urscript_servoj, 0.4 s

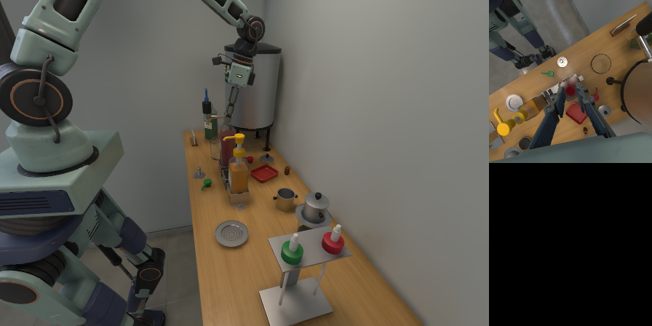R joints -41 33 -15 90 17 70 26, 430 273 237, -23 3 -97, 11 99 0, 26. Torso joints 409. Base. Camera 380 -491 510, 13 85 -52, 99 -13 4
servoj([-0.7095, 0.5789, -0.2678, 1.5737, 0.2938, 1.2204, 0.4519])
rq_move(208)
set_torso([0.409])
set_base([0.000, 0.000, 0.0000])

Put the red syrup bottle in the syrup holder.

servoj([-0.7087, 0.5828, -0.2660, 1.5805, 0.2951, 1.2116, 0.4492])
rq_move(233)
